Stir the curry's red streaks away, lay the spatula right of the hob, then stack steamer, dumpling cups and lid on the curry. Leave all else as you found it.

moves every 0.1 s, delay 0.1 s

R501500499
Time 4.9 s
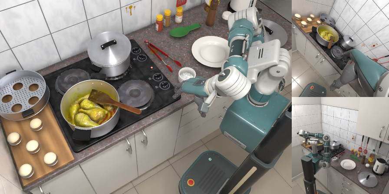C555 R538690373501600500427501568096t515488623i521606624m504606625r487607622l472604602e589652432

Re495504501
Re487509503
Re483512504
hold
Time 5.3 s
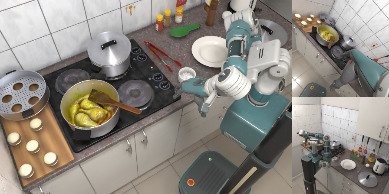C555 R538690373501600500427501568096t515488623i521606624m504606625r487607622l472604602e584655433

hold
hold
hold
B500504499
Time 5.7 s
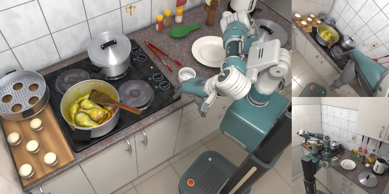C555 R539690372501600500427501568096t515488623i521606624m504606625r487607622l472604602e584656433

B501511496
B501519493
B502526490
B502534488
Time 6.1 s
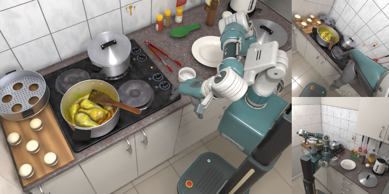C555 R533690369501600499428501570096t515488623i521606624m504606625r487607622l472604602e579656429

B503540485
B503545483
B504550481
B504554480
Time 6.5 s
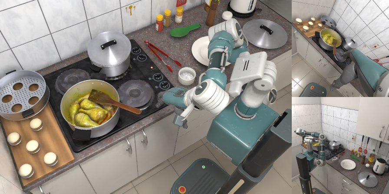C555 R519690361500600499432501573096t515488623i521606624m504606625r487607622l472604602e567656418

B504557479
B504559478
B505561478
B505561478
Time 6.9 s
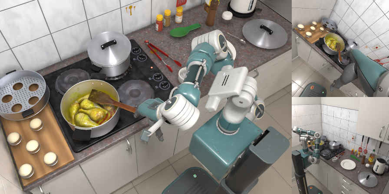C555 R498690350501600500437501578096t515488623i521606624m504606625r487607622l472604602e551656404

B505561478
B505559478
B504556479
B504553480
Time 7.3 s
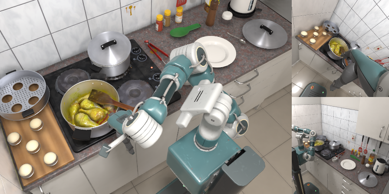C555 R476690340501600500442501582096t515488623i521606624m504606625r487607622l472604602e533656391

B503549482
B503543484
B503537486
B502531488
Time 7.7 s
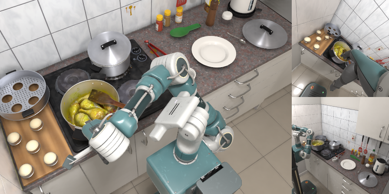C555 R459690334501600500446501584096t515488623i521606624m504606625r487607622l472604602e519656382

B501524491
B501517494
B501509497
hold
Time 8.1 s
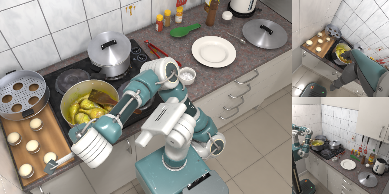C555 R453690332501600500448501586096t515488623i521606624m504606625r487607622l472604602e513656379

hold
hold
hold
hold
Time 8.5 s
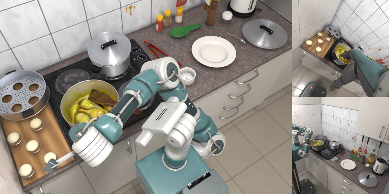C555 R453690332501600499448501586096t515488623i521606624m504606625r487607622l472604602e513656379

hold
hold
hold
R501499499
R501494499e500494500
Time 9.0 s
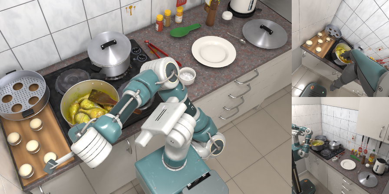C555 R453690332501600499448501586096t515488623i521606624m504606625r487607622l472604602e513656379

R501488499e500487500
R501482499e500481500
R501477499e500479499
R501473499e501478499
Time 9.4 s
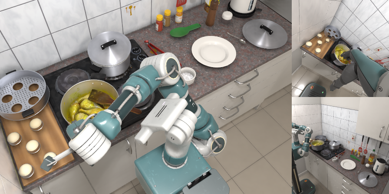C555 R453682332501600499448501586096t515488623i521606624m504606625r487607622l472604602e513649378

R501475499e500479499
R501478498e500479499
R501480499e500479500
R501480499e500479500
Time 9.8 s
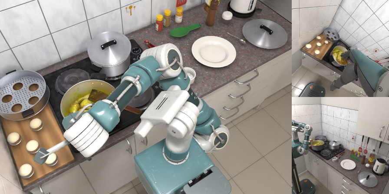C555 R453672332501600500448501586096t515488623i521606624m504606625r487607622l472604602e513639378

R501480499e500480500
R501480499e500480500
R501481499e500480500
R501480499e500480500
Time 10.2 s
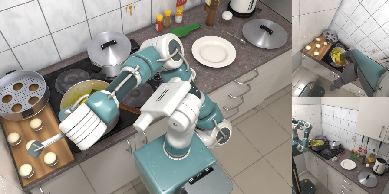C555 R453663332501600499448501586096t515488623i521606624m504606625r487607622l472604602e513630378

R501480499e499480500
R501479498e499479500
R501481498e499479501
R501486499e499481502
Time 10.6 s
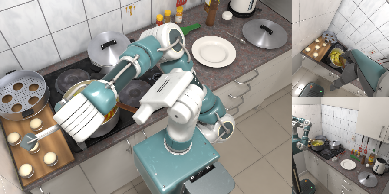C555 R453654332501600499448501586096t515488623i521606624m504606625r487607622l472604602e513621378

R501493499e499488502
hold
hold
hold
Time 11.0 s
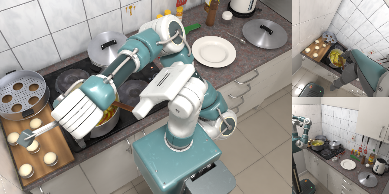C555 R453653332501600499448501586096t515488623i521606624m504606625r487607622l472604602e513618379

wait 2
R501499499r500499500
Ri501500500m501500500r500480501l501492504
Ri502500500m502500500r501448487l503463506
Ri502500500r502438457l507439486
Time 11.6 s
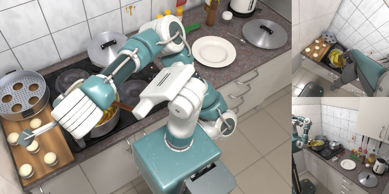C555 R453652332501600499448501586096t515488623i522605624m505606625r488580621l473590608e513618379

Rr502461448l506448460
Rr502488463l504475456
Rr501499488l500497472
Rr500500498l500500492
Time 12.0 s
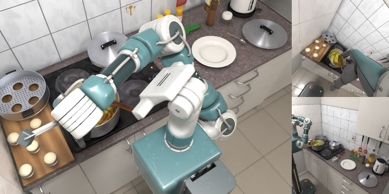C555 R453652332501600499448501586096t515488623i523606624m506606625r490540569l479538563e513618379

R501501500t500502501i500494501m500497500r500500497l500501496
R503505509500497500500t500508501i500489501m500492500e512496509
R506511521500493500500t500511501i500486500m500488500e525493519
R510518533500490500500t500513501i501488500m500488500e536493529
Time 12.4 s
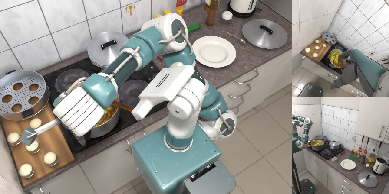C555 R454655337501600500444501583085t515496624i523594625m506598625r490540567l478539560e518617383

R512523542500488500500t500512500i501488500m500488500e542495534
R513525546500486500500t500512500i500487500m500488500e541502540
R512526546500485500500t500512500i500488500m500488500e533514547
R511526545500486500500t500511500i500495500m501488500
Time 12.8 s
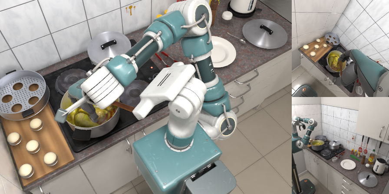C555 R459666356501600500428501570054t515511625i524578625m506582625r490540566l478539560e535618400

R511526545500486500500t500509500i500496500m501495500e524535552
R511526545501486500500t500503500i500498500m500495500e525541549
R511526545501486500500t500502500e530542543
R511526544500486500500t500504499i500497499m500496499r500500499e534542537
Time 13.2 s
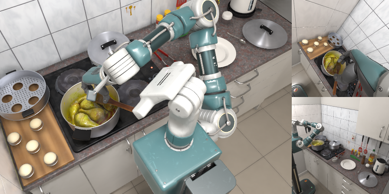C555 R464677377500600500415501553041t515518625i524574625m506575625r490540566l478539560e546635421

R511525544500486500500t500501500i499500500m500499500
R510526545501486500500i500501500m500501500
R510526545501486500500
R510525544500486500500
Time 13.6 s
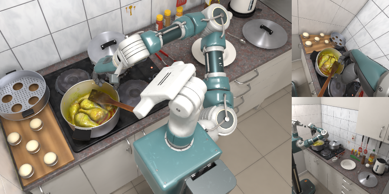C555 R469689398500600500406500533040t515519625i524574625m506574625r490540566l478539560e562654433

R510525544500486500500
R510525544501486500500
R509523541501487500500e528527502
R507518532500490500500
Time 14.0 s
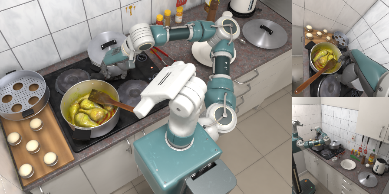C555 R473700418500600500401500513040t515519625i524574625m506574625r490540566l478539560e575669436

R505512522501493501500
R502506510501496500500
R500501502
hold
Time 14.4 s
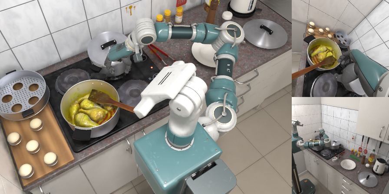C555 R475703424500600500400500507040t515519625i524574625m506574625r490540566l478539560e578672436

hold
hold
R500500498
R500500497
R499499496
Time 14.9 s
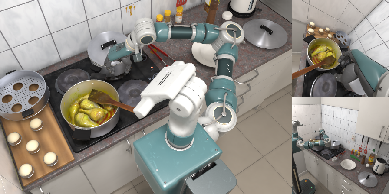C555 R475703424500600500400500507040t515519625i524574625m506574625r490540566l478539560e579672436

R499499497
hold
hold
R503503499497497504500
R506506499493495508500
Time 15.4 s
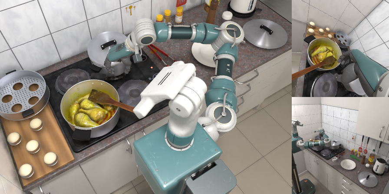C555 R474703423500600500400500506040t515519625i524574625m506574625r490540566l478539560e580674436

R510510500490492512500
R512513500488490515500
R513514500487489516500
R512514500486489516500
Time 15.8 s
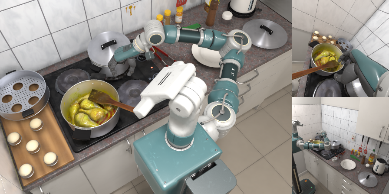C555 R479708423482597483402480495040t515519625i524574625m506574625r490540566l478539560e593686432

R511514500486489517500
R511515500486489517500
R512516501487488517500
R512516501487488516500
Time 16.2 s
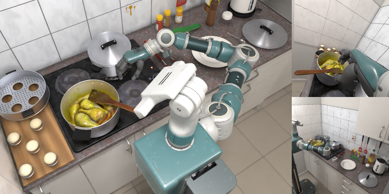C555 R483714423463583459412455486040t515519625i524574625m506574625r490540566l478539560e600700427

R511516500486489516500
R509516498486489517500e494537492
R505519495487488517500e486546491
R500523490487488517500e479551489
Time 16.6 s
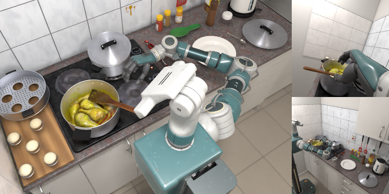C555 R488720423453562437429431485040t515519625i524574625m506574625r490540566l478539560e598716424

R493527484486489516500e472555485
R488529479487489515500e467555481
R488525480490491512500e468545481
R490518484494494508500e475532484
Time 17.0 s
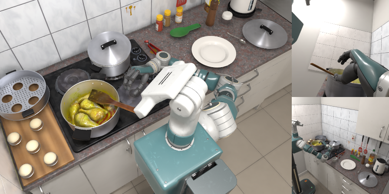C555 R485731416453536419450414490040t515519625i524574625m506574625r490540566l478539560e585738416

R494509491497497504500e486517491
R498503496
hold
hold
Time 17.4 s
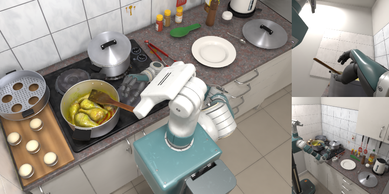C555 R483734413454530416456411493040t515519625i524574625m506574625r490540566l478539560e582743414

R496502493e497505495
R493504487e494512490
R492505484e492515487
R493505484501500499500e492515487
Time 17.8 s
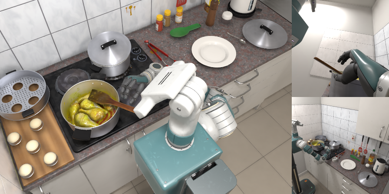C555 R481736409455530416455411492040t515519625i524574625m506574625r490540566l478539560e579747410

R493506485e492515486
R494505487e492513487
R496503492e494507492
Re497502498
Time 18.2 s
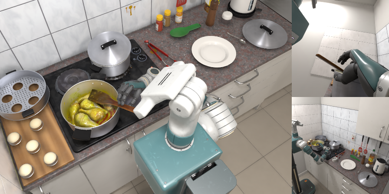C555 R478738404455531416455411492040t515519625i524574625m506574625r490540566l478539560e577752405

hold
hold
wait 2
Rt500506500i500496500m500495500
hold
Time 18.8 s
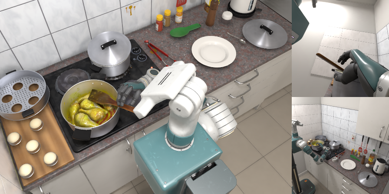C555 R478738404455531416455411492038t515520625i524573625m506573625r490540566l478539560e576752405

Rt500505500i500496500m500495500
Rt500505500i500496500m500495500
Rt500504500i500496500m500495500
Rt500505500i500496500m500495500
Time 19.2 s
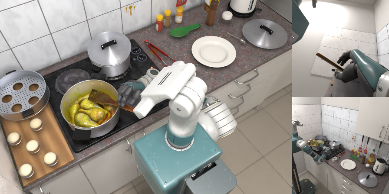C555 R478738404455531416455411492025t515527625i524568625m506566625r490540566l478539560e576752405

Rt500505500i500496500m500495500
Rt500504500i500496500m500495500
Rt500505500i500496500m500495500
Rt499505500i500496500m500495500
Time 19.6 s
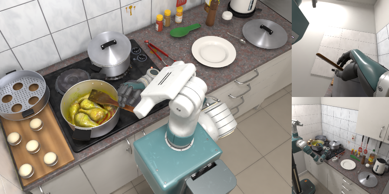C555 R478738404455531416455411492013t516533625i524563625m506560625r490540566l478539560e576752405

Rt499505500i500496500m500495500
Rt500505500i500496500m500495500
Rt500500499i500495500m500500499
Rt500500499i500495500m500500499
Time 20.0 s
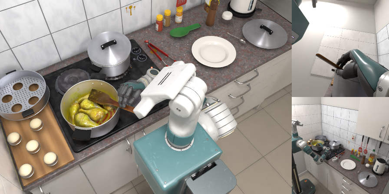C555 R478738404455531416455411492006t515536625i524558625m506557626r490540566l478539560e576752405

Ri500497500
Rt501514496i499496498m500493497l501500499
Rt503527490i498491496m499487495r500500497l501500497
Rt505534484i497487493m499484492
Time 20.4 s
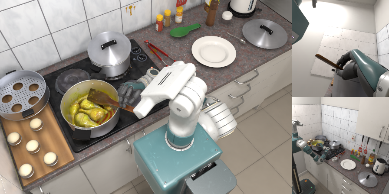C555 R478738404455531416455411492003t515538624i524556625m507556625r490540565l479539558e576752405

Rt504531485i497486493r500500497l501500497
Ri496485493m497484491r500500497l501500498
Ri496486494r500500497l500500498
Rr500500497l500500498
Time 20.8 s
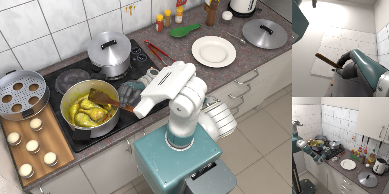C555 R478738404455531416455411492002t516539624i523556625m510556625r490540561l479539555e577752405

hold
Rm495484491r500501497l500501498
R499496498500500499500
R495484497498502496500
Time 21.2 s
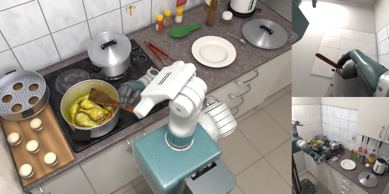C555 R478738404455531416454411492002t516539624i523556625m510556625r491540558l479540553e577752405

R490470497495504492500m495483491r499501499l500501499
R484460496493505489500
R480457496491507486500e503484517
R477460496490508484500m497485491r500502499l500501499e503481520
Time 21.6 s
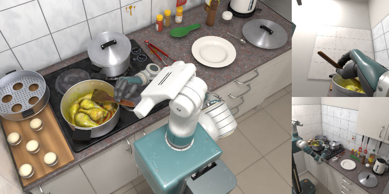C555 R472722403454530416440420504002t516539624i523556625m507555625r490541557l478541552e578747410

R476465498489508484500e501479521
R474468500489508484500
R472470502489509484500
R471473504489509483500
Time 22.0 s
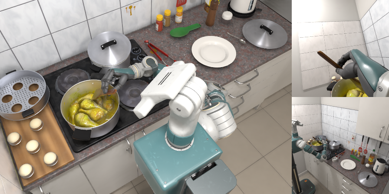C555 R460708404451528417424439524002t517539624i523556625m509555625r490543556l478542551e576737420

R470475506490508483500
R469478508490508484500
R467481510489509484500
R467483512489509483500i498486494m496484490e484448524
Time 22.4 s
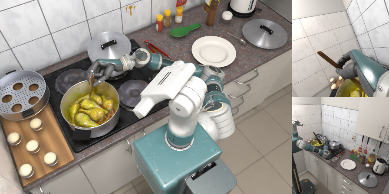C555 R447698407449526418416464541002t517539624i523556625m509555625r490543556l478542551e570720432

R467486513490509483500
R469490514491508484500
R471492513491507485500m501486492
R477495511493506488500
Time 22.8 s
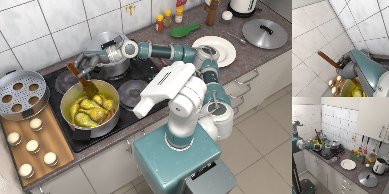C555 R433693414447527420416492553002t516539624i524556625m506555624r490543556l478542551e561699438

R485497507496505492500
R493499503t501530485i497487495m495484491
R498499499500501499500
hold
